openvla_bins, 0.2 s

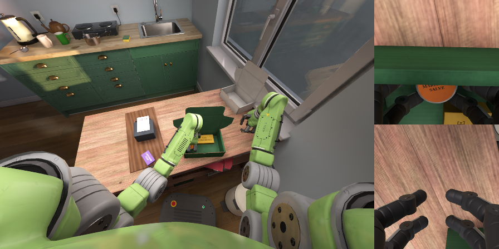R 346 14 746, -5 40 91, -11 91 -41, 22, tips 19 -19 147, 18 19 147, -18 19 147, -18 -19 147. L 25 133 785, 0 57 82, -4 -82 57, 36, tips 19 26 146, 18 -26 146, -18 -23 146, -18 23 146. Base. Camera 1520, 0 -57 -82

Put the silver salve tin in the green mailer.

128 128 128 128 128 128 44 128 128 128 128 128 128 128 128 128 128 128 128 128 128 128 128 128 128 75 128 131 128 128 124 129 128 124 129 128 131 128 128 128 128
